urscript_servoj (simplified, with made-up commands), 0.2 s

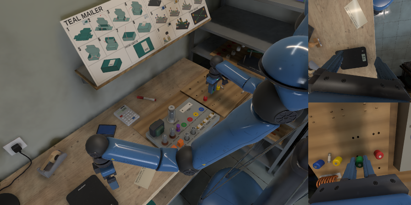R joints 17 3 92 0 -95 -8, 440 -329 888, 0 0 -100, 17 99 0, 23. L joints 34 27 86 0 -114 26, 501 494 1046, 0 0 -100, -86 50 0, 94. Torso joints 816. Base. Camera 85 670 1880, 44 -52 -73, -80 -59 -7
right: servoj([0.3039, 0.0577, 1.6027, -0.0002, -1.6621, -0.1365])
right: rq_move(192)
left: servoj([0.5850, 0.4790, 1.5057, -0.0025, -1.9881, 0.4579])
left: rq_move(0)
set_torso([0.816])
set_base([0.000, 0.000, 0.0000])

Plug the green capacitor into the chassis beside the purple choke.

right: servoj([0.2211, 0.0397, 1.6990, 0.0009, -1.7437, -0.0531])
right: rq_move(255)
left: servoj([0.5856, 0.4795, 1.5040, -0.0022, -1.9872, 0.4575])
set_base([0.000, 0.000, 0.0001])
